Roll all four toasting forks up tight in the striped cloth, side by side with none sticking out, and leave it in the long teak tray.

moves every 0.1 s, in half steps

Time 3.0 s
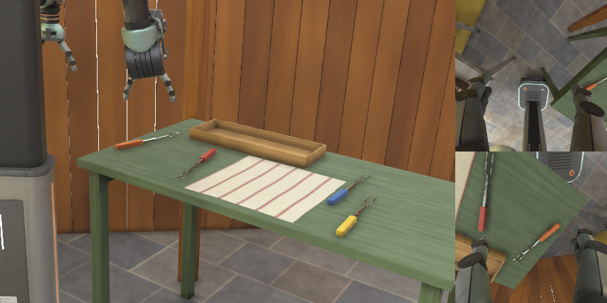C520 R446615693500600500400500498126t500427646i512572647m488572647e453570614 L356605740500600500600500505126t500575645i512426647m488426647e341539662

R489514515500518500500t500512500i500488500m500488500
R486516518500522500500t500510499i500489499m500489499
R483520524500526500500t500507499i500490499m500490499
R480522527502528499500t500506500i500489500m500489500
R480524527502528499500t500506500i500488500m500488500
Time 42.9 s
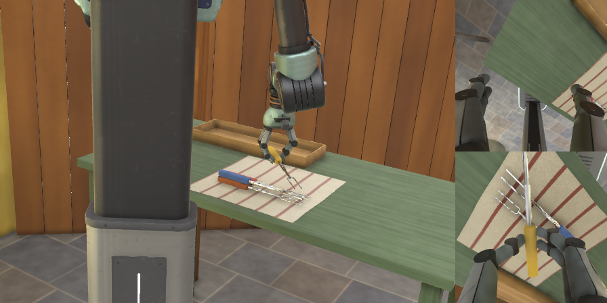C520 R543638634501600502403502475014t500483645i512514646m488515646e543570553 L447605686500600500600500503126t500575645i512426647m488426647e429539608

R455494528500440500500
R456494530500440500500
R458496529498440501500
R460504528498442501500
R461516528498446501500
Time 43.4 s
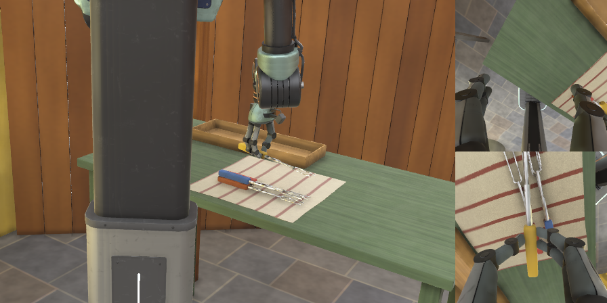C520 R532637641500600501427501431014t500483645i512514646m488515646e532571562 L447605686500600500600500503126t500575645i512426647m488426647e430539608

R471528520500462500500
R486536508500482500500
R496524500500494500500
hold
hold
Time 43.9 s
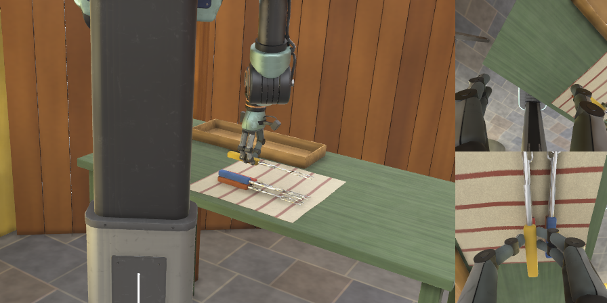C520 R528644645500600500446500416014t500483645i512514646m488515646e529570566 L447605686500600500600500503126t500575645i512426647m488426647e430539608

hold
R499516496
R498534494
R498540494
R499534496
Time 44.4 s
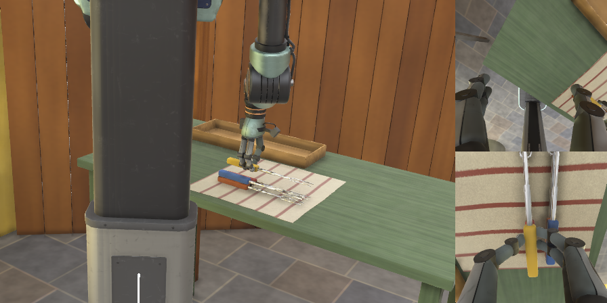C520 R527650644500600500445500416014t500483645i512514646m488515646e528570567 L447605686500600500600500503126t500575645i512426647m488426647e429539608

R499528498
R499522498
R499510498
hold
hold
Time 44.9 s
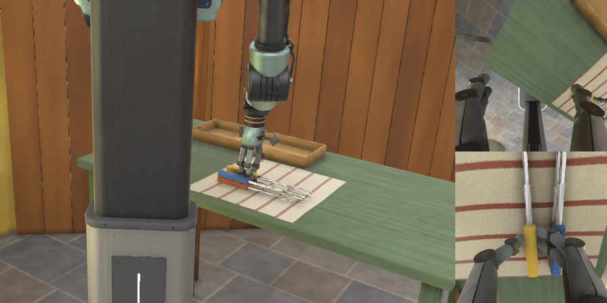C520 R527655644500600500445500416014t500483645i512514646m488515646e528570569 L447605686500600500600500503126t500575645i512426647m488426647e430539608

Rt500518493i500482493m500487495
R499492498t500508497i500492497m500494498
R499474498t500499500i500501500m500501500
R499460498t500498500i500502500m500502500
R498460494t500498500i500503500m500503500
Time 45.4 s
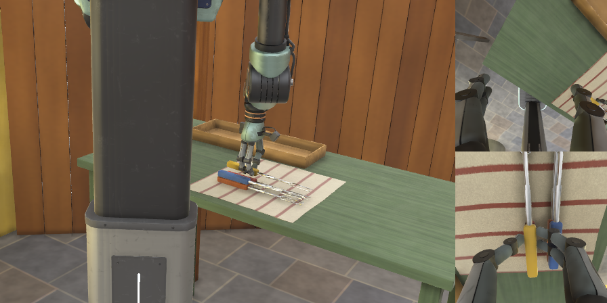C520 R527651644500600500445500416018t500481645i512516647m488516646e528570567 L447605686500600500600500503126t500575645i512426647m488426647e429539608

R496468495t500497500i500504500m500504500
R495480493t500490500i500512500m500511500
R496488495t500482500i500519500m500518500
R495492493t500476500i500524500m500524500
R495492493i500519500m500519500
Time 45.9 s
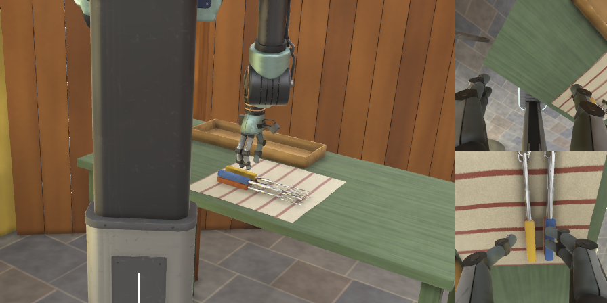C520 R527646643500600500445500416053t500463646i512534647m488534647e528571565 L447605686500600500600500503126t500575645i512426647m488426647e429539608

R494494490t500490500
R494496490
R494498490
R492500490
R493502492
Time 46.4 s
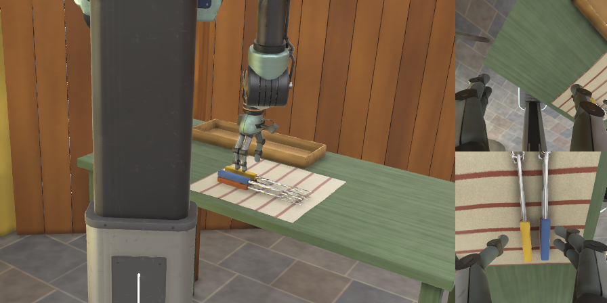C520 R525646641500600500445500416074t500454646i512545647m488545646e527571563 L447605686500600500600500503126t500575645i512426647m488426647e429539608

R495504493
R497504493
R497504493
R496512495
R499524498
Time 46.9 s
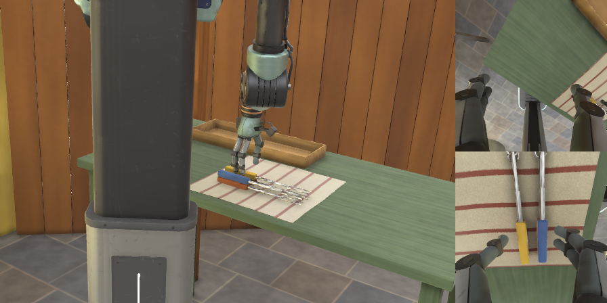C520 R525647640500600500445500416074t500454646i512545647m488545646e526571562 L447605686500600500600500503126t500575645i512426647m488426647e429539608

R499536498
R499542498
R499540498
R500532500
R499520498
